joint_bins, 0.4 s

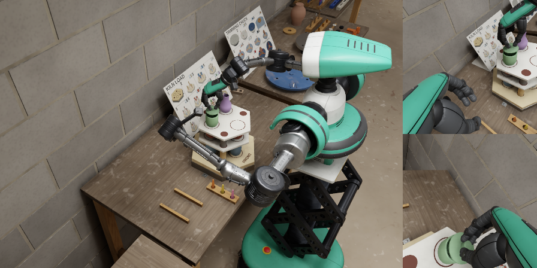R joints 86 7 -67 100 53 -92 53, 441 139 328, 0 0 -100, 86 50 0, 9, tips 15 32 124, 24 53 125, 7 57 125, -10 43 56, -22 41 51. L joints 64 102 -42 98 131 -81 -21, 378 418 385, -18 -29 -94, -87 50 2, 25, tips 15 -27 125, 24 -67 125, 7 -67 125, -10 -40 66, -21 -40 59. Torso joints 274. Base. Camera -229 1168 1322, 42 -60 -68, -82 -57 -1

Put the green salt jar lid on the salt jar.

125 129 125 129 125 130 129 0 128 128 128 128 128 128 128 128 128 128 128 128 128 128 128 128 128 128 128 128 128 128 67 128 128 128 128 128 128 128 128 128 128 128 128 128 128 128 128 128 128 128
